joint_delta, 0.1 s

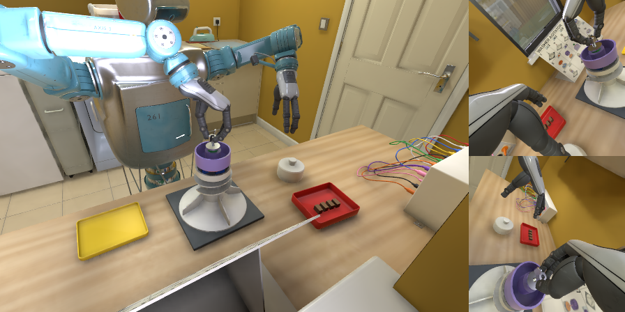R joints 137 26 -102 106 94 -58 44, 502 -11 1052, 1 -4 -100, 77 64 -1, 10, tips 14 32 124, 23 59 125, 7 56 125. L joints 143 61 -112 119 93 -62 34, 505 224 1037, 0 0 -100, -91 42 0, 96, tips 15 13 123, 21 -106 124, 4 -106 125. Torso joints 207. Base. Camera 932 -271 1328, -66 51 -56, 58 81 4

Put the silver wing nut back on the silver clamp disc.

R497498496507489502510490t499510497i500497499m499493497 Lt500500500i500500500m500500500 B500500500
